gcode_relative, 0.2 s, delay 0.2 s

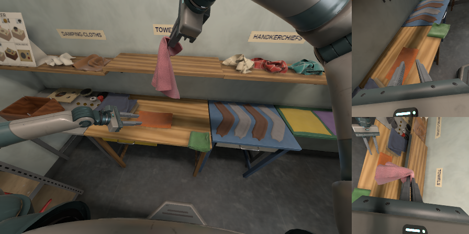R 603 70 1360, 62 41 -67, 73 -1 68, 4. L 559 274 967, 55 -55 -63, -82 -52 -25, 39. Base. Camera 134 10 1486, 67 7 -74, 10 -100 0

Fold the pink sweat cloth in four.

T1 G91 G1 X0.2 Y4.1 Z-24.4 A0.4 B0.2 C0.1 S1.1
